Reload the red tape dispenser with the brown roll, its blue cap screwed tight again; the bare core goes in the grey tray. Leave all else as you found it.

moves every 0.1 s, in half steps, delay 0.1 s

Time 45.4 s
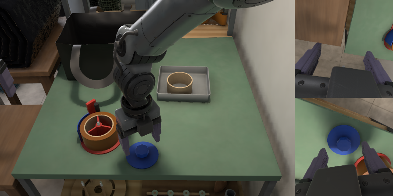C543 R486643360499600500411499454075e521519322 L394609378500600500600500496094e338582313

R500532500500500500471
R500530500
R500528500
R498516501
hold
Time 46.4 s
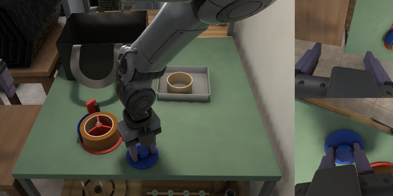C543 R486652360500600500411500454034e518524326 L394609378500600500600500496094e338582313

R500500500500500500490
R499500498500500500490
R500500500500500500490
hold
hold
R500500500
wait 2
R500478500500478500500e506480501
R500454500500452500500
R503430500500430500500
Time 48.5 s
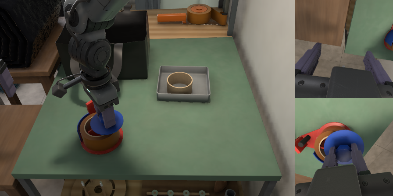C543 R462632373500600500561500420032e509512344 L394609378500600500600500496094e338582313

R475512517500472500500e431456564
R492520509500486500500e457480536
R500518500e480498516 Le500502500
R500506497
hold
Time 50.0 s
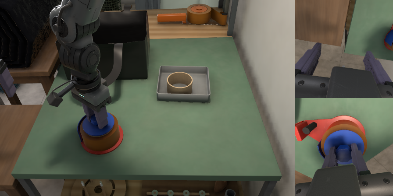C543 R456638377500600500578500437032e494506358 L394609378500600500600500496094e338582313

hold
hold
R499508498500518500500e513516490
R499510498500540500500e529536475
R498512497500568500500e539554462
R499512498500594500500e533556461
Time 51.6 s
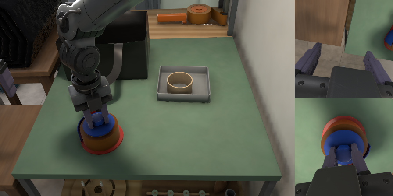C543 R456638377500600500405500469032e505525343 L395609378500600500600500496094e338582313

R500510497500608500500
R499510498500608500500
R499510498500608500500e501518489
R500510497500608500500e500516490
R500510497500608500500e502520486
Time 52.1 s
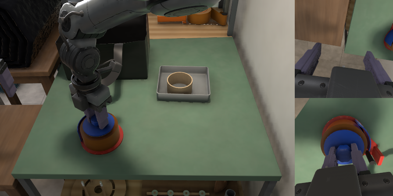C543 R456638377500600500424500565032e506530340 L395609378500600500600500496094e338582313

R500510497500608500500e500520487
R500510497500608500500e500520487
R499510498500608500500e500520487
R499510498500608500500e500520487
R500510497500608500500e500518487
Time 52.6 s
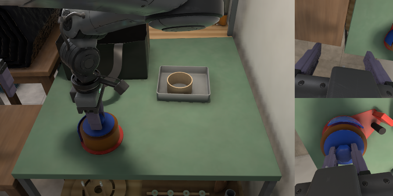C543 R456638377500600500517500599032e507534336 L395609378500600500600500496094e338582313

R500510497500608500500e500518487
R500512497500608500500e499520486
R499510498500608500500e497520487
R499510498500608500500e497518487
R499510498500608500500e497518487
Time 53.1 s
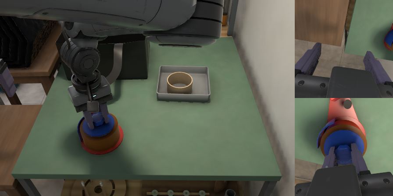C543 R456638377500600500593500537032e507538333 L395609378500600500600500496094e338582313

R499510498500608500500e497518487
R500510497500608500500e497518487
R499510498500602500500e496518488
R499510498500572500500e497514492
R499508498500540500500e497514492
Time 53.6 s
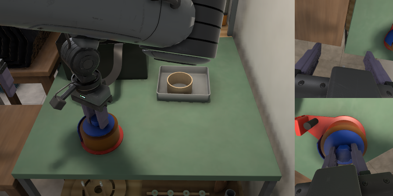C543 R456638377500600500580500441032e506542330 L395609378500600500600500496094e338582313

R497506500500526500500e493524485
R496504501500524500500e481554466
R498504501500520500514e476560460
R502504499
hold
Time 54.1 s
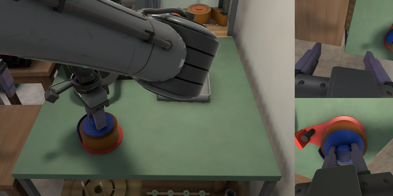C543 R456638377500600500561500421032e503552324 L394609378500600500600500496094e338582313

hold
hold
hold
hold
hold
hold
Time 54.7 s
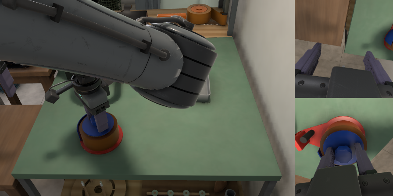C543 R456639377500600500560500420046e502553323 L394609378500600500600500496094e338582313

hold
R500498500500468500500
R501498502500432500500e509482511
R501498502500410500500e514472517
R500498500500398500500
R499498498500392500500
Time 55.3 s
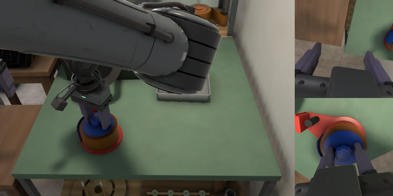C543 R456638377500600500593500463046e504549326 L394609378500600500600500496094e338582313

R500500500500392500500
R503500500500394500500
R503498500500392500500
R500498500500392500500
R498498501500392500500e504480515
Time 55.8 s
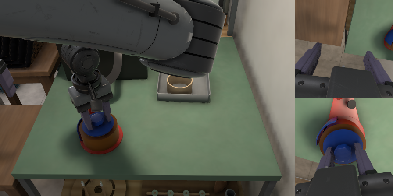C543 R456638377500600500579500562046e506545328 L394609378500600500600500496094e338582313

R499500498500392500500
R500500500500392500500
R500500500500392500500
R500500500500392500500
R500500500500392500500
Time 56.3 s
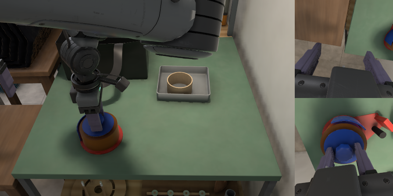C543 R456638377500600500486500599046e506541331 L394609378500600500600500496094e338582313

R500500500500392500500
R500500500500392500500e503480513
R500500500500392500500
R501500502500392500500
R500500500501392502500
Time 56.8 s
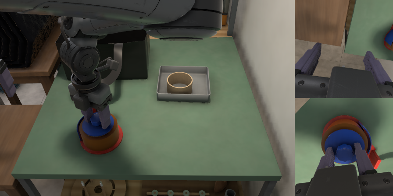C543 R456638377500600500407500537046e507536335 L394609378500600500600500496094e338582313

R500500500500392500500
R500500500500392500500
R498500501500392500500
R502500499500392500500
R500500500500392500500e500480513
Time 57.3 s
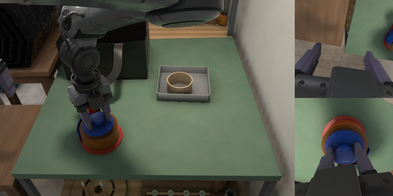C543 R456638377500600500421500438046e507532337 L394609378500600500600500496094e338582313

R500500500500392500500
R500500500500392500500
R500502500500394500500
R500502500500392500500
R500500500500398500500
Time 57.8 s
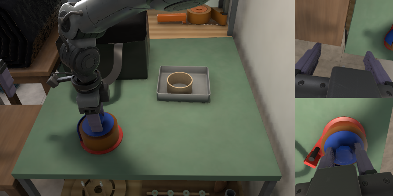C543 R456638377500600500513500401046e506528341 L394609378500600500600500496094e338582313

R500500500500424500500
R497500500500452500500e492482516
R494502499498466501500e480454539
R498500501498472501460e468434553
R504498502500484500460e477452536
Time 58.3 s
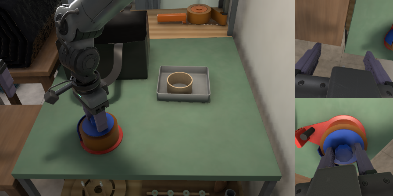C543 R455639377500600500566500425046e504521346 L394609378500600500600500496094e338582313

R504498499500496500460
R502500496500500500500
R500500500
R498500501500500500461
hold
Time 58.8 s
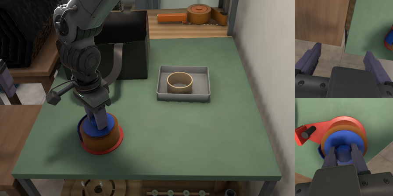C543 R456638377500600500569500428032e501515351 L394609378500600500600500496094e338582313

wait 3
R499506498500518500500
R499510498500540500500
R500510497500570500500
R500510497500598500500
R499510496500612500500
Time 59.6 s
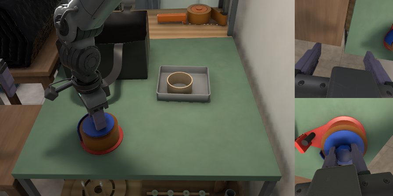C543 R456638377500600500544500410031e502517349 L395609378500600500600500496094e338582313

R499510496500614500500
R499510496498612501500e506524485
R499510496498612501500e504518489
R499510496500612500500
R499510496498612501500
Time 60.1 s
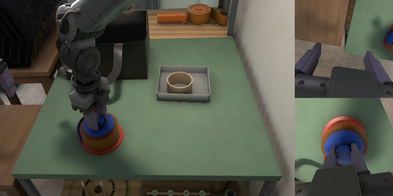C543 R456638377500600500442500418031e505523345 L395609378500600500600500496094e338582313

R499510496498614501500
R499510496500614500500
R499510496498614501500
R499510496498614501500
R499510496500612500500e501518489
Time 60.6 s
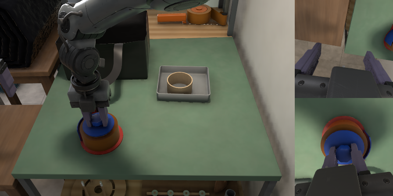C543 R456638377500600500401500513031e506529340 L395609378500600500600500496094e338582313

R500510497501612502500e501516489
R500510497501614502500
R500510497500614500500
R500510497501612502500
R500510497501612502500
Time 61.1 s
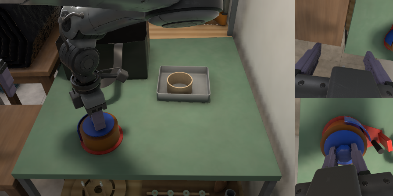C543 R456638377500600500464500593031e507533337 L395609378500600500600500496094e338582313

R500510497500614500500
R500510497500614500500e499516488
R500510497500612500500e500514490
R500510497500612500500e499518488
R500510497500614500500e497520487
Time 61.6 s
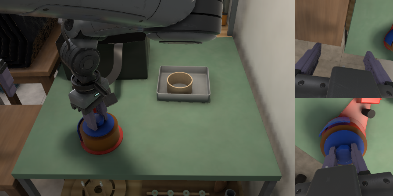C543 R456639377500600500565500576031e507538334 L395609378500600500600500496094e338582313

R500510497500614500500e497518487
R500510497500614500500
R500510497500612500500
R500510497500612500500
R500510497500608500500
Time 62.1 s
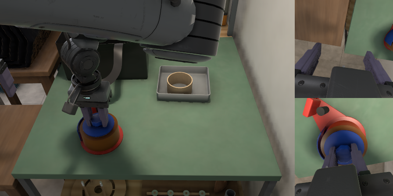C543 R456639377500600500598500478031e506542330 L395609378500600500600500496094e338582313

R500508497500576500500
R500506497500540500500
R499506498500526500500
R497502502500524500500e483540475
R500502500500518500514e477556464
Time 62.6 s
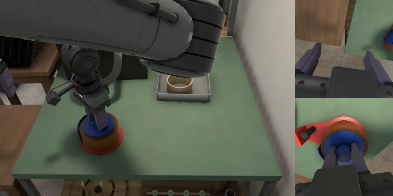C543 R456639377500600500567500425031e506545328 L394609378500600500600500496094e338582313

hold
R503502498500502500500
hold
hold
hold
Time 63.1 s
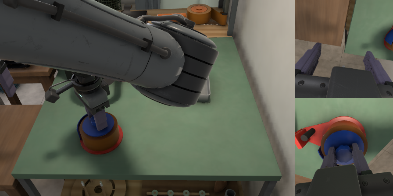C543 R456639377500600500560500420043e503552324 L394609378500600500600500496094e338582313

hold
hold
R500500500500468500500
R500500500500432500500
R500500500500410500500e508476517
R498498501500398500500
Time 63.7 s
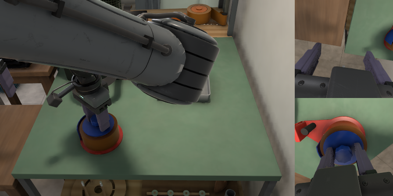C543 R456639377500600500579500438045e503551324 L394609378500600500600500496094e338582313

R501498502500394500500
R499500498500394500500e507482512
R500500500500392500500
R501498502500392500500
R500498500500394500500
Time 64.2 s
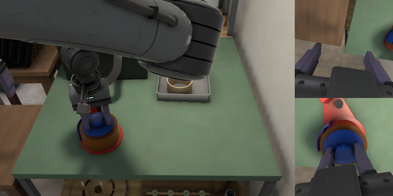C543 R456639377500600500594500534045e505545328 L394609378500600500600500496094e338582313

R499500498500394500500
R500500500500392500500
R500500500500392500500
R500500500500392500500e504480515
R500500500500392500500
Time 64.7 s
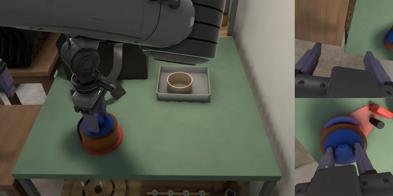C543 R456638377500600500518500598045e506542331 L394609378500600500600500496094e338582313

R501500502500394500500
R500500500500394500500
R500500500500392500500
R500500500500392500500
R500500500501394502500
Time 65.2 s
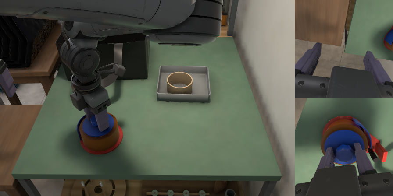C543 R456638377500600500424500565045e507537334 L394609378500600500600500496094e338582313

R500500500501394502500e501480512
R502500499500392500500
R498500501500392500500
R497500500500392500500
R500500500500392500500
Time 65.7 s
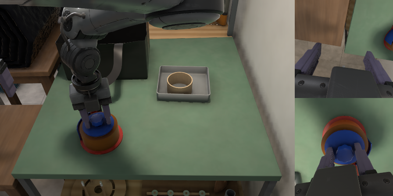C543 R456639377500600500405500468045e507533337 L394609378500600500600500496094e338582313

R502500499500394500500
R500500500500394500500
R500502500500392500500e497480515
R500502500500392500500
R500500500500392500500
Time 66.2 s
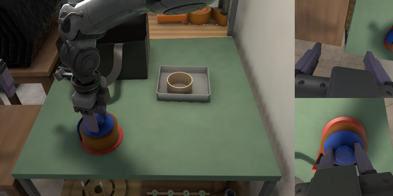C543 R456639377500600500480500402045e506528341 L394609378500600500600500496094e338582313

R500500500500398500500
R500500500500426500500
R500500500500456500500
R498500501500468500500e492480516
R497502500500470500460e480456536
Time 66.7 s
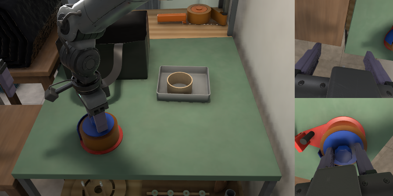C543 R456639377500600500556500417045e505525343 L394609378500600500600500496094e338582313

R501500502500482500460e480452536
R503498500500494500460
hold
R500500497500500500464
hold
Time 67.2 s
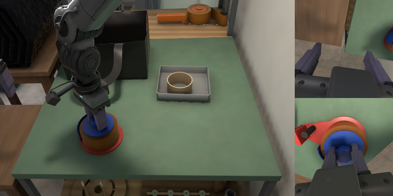C543 R456639377500600500567500426032e502517349 L394609378500600500600500496094e338582313

hold
hold
R499506498500518500500
R500510497500540500500
R500510497500570500500
R499510496500596500500
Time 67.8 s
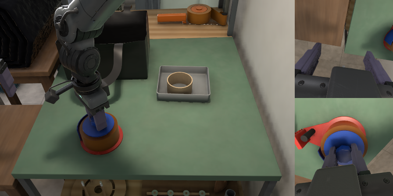C543 R456639377500600500556500417032e502518349 L395609379500600500600500496094e338582313

R499510496500608500500
R499510496498610501500
R499510496500608500500
R499510496500608500500
R499510496500610500500e505520486
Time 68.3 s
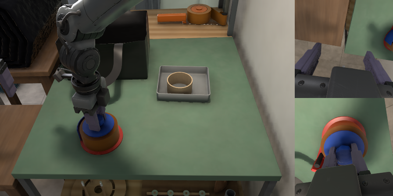C543 R456639377500600500462500408032e505524344 L395609378500600500600500496094e338582313

R499510496500610500500e503518488
R500510497500610500500e503520485
R500510497500610500500e503522485
R500510497500608500500e502522486
R499510498500608500500e502522486
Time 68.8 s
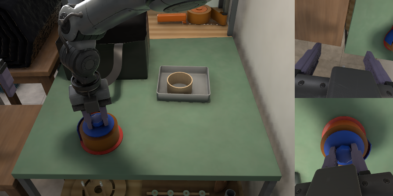C543 R456639377500600500403500477032e506529340 L394609378500600500600500496094e338582313

R499510498500610500500e502520486
R500510497500610500500e502520486
R500510497500610500500e500520487
R500510497500610500500
R500510497500610500500
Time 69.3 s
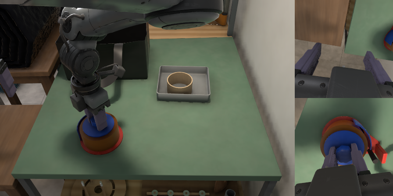C543 R456639377500600500438500579032e507534337 L394609378500600500600500496094e338582313

R500510497500610500500
R500510497500610500500
R500510497500608500500
R500512497500608500500e497516490
R500512497500610500500e497516490
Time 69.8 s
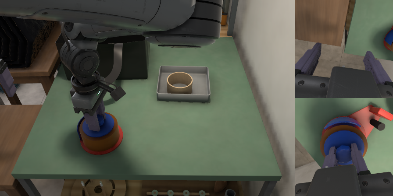C543 R456639377500600500527500596032e506539333 L394609378500600500600500496094e338582313

R499516496500610500500e497520487
R499518493500608500500e496522485
R499522493500604500500e496522485
R500524490500596500500
R500524490500584500500
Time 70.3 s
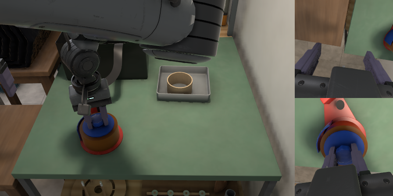C543 R456639377500600500599500517032e506542330 L395609379500600500600500496094e338582313

R500524490498572501500
R500524490498564501500
R500524490497558500500
R500524490498550501500
R500524490500542500500
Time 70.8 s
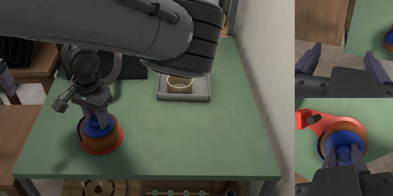C543 R456639377500600500588500452032e505546328 L395609379500600500600500496094e338582313

R500524490499526498500
hold
hold
R499510496
R500498500498504501524
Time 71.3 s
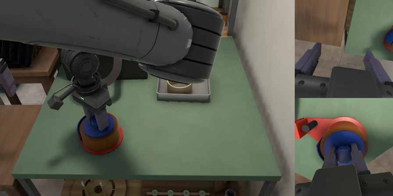C543 R456640377500600501578500437032e505547327 L395609379500600500600500496094e338582313

R500496500
hold
hold
hold
hold
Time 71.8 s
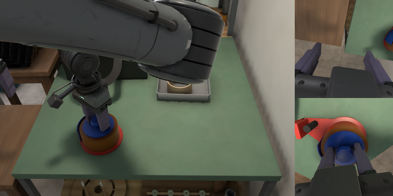C543 R456639377500600500577500436052e505547327 L394609378500600500600500496094e338582313

R500498500500500500515
R500480500
R504458499500500500516
R518440501e523458507
R531432501499500498509e533438510
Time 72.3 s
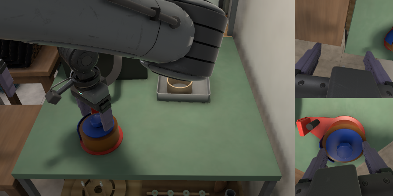C543 R456634377500600500577501436085e507545327 L394609378500600500600500496094e338582313

R536440500e532438505
R529456498e526452500
R515476496e514474499
hold
hold
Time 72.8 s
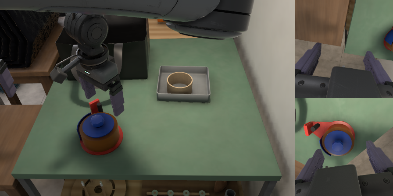C543 R464620377500600500577500436094e514531328 L395609378500600500600500496094e338582313

hold
hold
hold
hold
hold
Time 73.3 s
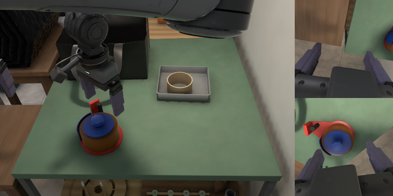C543 R464620376500600500577500436094e514531328 L394609378500600500600500496094e338582313

hold
hold
hold
hold
hold
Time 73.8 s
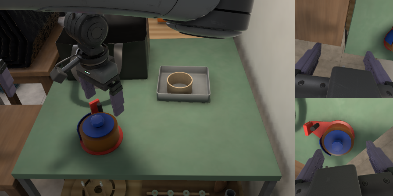C543 R464620376500600500577500436094e514531328 L394609378500600500600500496094e338582313

done
